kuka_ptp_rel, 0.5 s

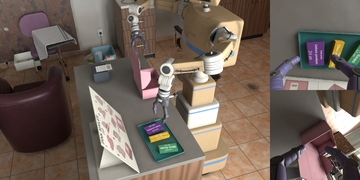R joints 94 56 -93 103 -58 28 -1, 391 -201 1047, -2 64 -77, -83 42 37, 43, tips 0 -30 146, 0 30 147. L joints 103 51 -113 90 -70 0 51, 451 405 968, 17 4 -99, -21 98 0, 69, tips 0 43 146, 0 -42 146. Torso joints 567. Base. Camera 779 1359 1924, -17 -78 -61, -97 25 -5

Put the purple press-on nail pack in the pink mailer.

R: GRIP(42.8)
L: PTP_REL {A1 -6.89, A2 -2.30, A3 -0.75, A4 -5.75, A5 6.09, A6 -1.91, A7 -2.32}
L: GRIP(69.5)
